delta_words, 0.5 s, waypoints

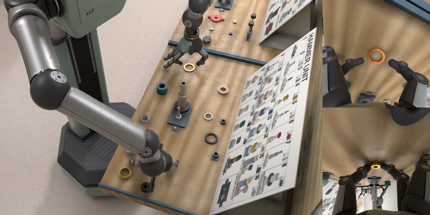R -4 1127 671, 11 84 54, -98 0 20, 21, tips 0 -22 145, 23 100 132, 0 17 147, -23 102 129. L 112 1119 1126, 0 100 -1, 100 0 -4, 55, tips 0 37 134, 23 -98 133, 0 -35 135, -23 -98 133. Camera 1945, 0 78 62, 100 0 0

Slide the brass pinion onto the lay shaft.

R left 1 up 2 away 2 tipaway 0 close 18t500513495i500494505m500480491r500493506 L right 0 open 1t500500500i500496496m500500500r500496496
